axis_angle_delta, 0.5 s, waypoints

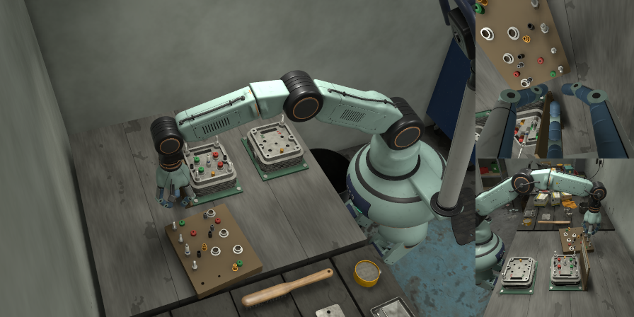R 635 -32 149, -1 1 -100, 70 -71 -1, 27, tips 0 -21 146, 19 10 147, -18 11 146. Base. Camera 791 885 1287, -24 -64 -73, -94 34 1

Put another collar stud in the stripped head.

position: 1.9 1.1 -6.6; rotation: 0.00 -0.02 1.00 22.3; gripper: 2.6; thumb: 0.0 0.0 0.0; index: 0.0 0.0 0.0; middle: 0.0 0.0 0.0
base: 0.0 0.0 0.0
